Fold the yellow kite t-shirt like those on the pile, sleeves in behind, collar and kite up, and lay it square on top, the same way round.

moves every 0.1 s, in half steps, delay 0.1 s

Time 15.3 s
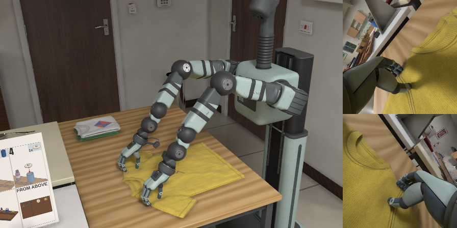C523 R451698577500600500408500460038t513513604i518564605m503564605r490565602e508608632 L477699524500600500587500549038t513486605i518435605m503435605r490435602e543598556

Rt499503500i500497500m500497500r500497500 Lt500496500i500503500m500503500r500503500
Rt500505500i500495500m500495500r500495500 L503508501t500494499i500505500m500505500r500505500
R503508503i500495500m500495500r500495500 Lr500505500
Rt500505500i500495500m500495500r500495500 L503506501i500505500m500505500r500505500
Rt500505500i500495500m500495500r500495500 Lt500495500i500505500m500505500r500505500
R501508502t500505500i500495500m500495500r500495500 Li500505500m500505500r500505500
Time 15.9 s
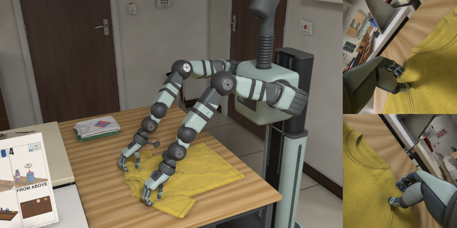C523 R451698577500600500408500460032t513515605i518559605m503559605r490560602e508608632 L477699524500600500587500549030t513483604i518440605m504440605r490440602e543598556

Rt500505500i500495500m500495500r500495500 L500506500i500505500m500505500r500505500
Rt500506500i500495500m500495500r500495500 Lt500495500i500505500m500505500r500505500
Rt500506500i500495500m500495500r500495500 Lt500494500i500505500m500505500r500505500
R501506502t500507500i500494500m500495500r500495500 Li500505500m500505500r500505500
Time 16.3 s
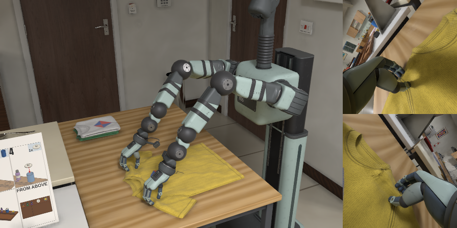C523 R451698577500600500408500460024t513517605i518554605m504553605r490554602e508608632 L477699524500600500587500549023t513481605i518446605m504446605r490446602e543598556

Rt500507500i500494500m500495500r500494500 Lt500493500i500506500m500505500r500505500
R501508502t500508500i500494500m500495500r500494500 L500506500t500493500i500506500m500505500r500505500
Rt500508500i500494500m500495500r500494500 Lt500492500i500506500m500505500r500505500
Rt500509499i500493499m500495500r500494500 Lt500492499i500506499m500505500r500505500
